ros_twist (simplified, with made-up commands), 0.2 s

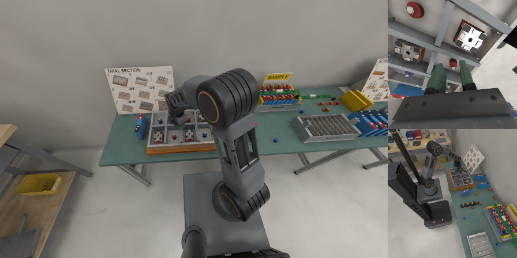R 440 204 138, 0 -1 -100, -83 -56 1, 30. Base. Head -5 56. Camera 11 160 718, 56 -5 -83, -9 -100 0

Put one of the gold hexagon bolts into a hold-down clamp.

twist: {linear: {x: 0.034, y: -0.239, z: -0.004}, angular: {x: -0.03, y: -0.04, z: 1.09}}
gripper: {position: 0.030}
cmd_vel: {linear: {x: 0.000, y: 0.000}, angular: {z: 0.00}}
head: {pan: 0.00, tilt: 0.00}
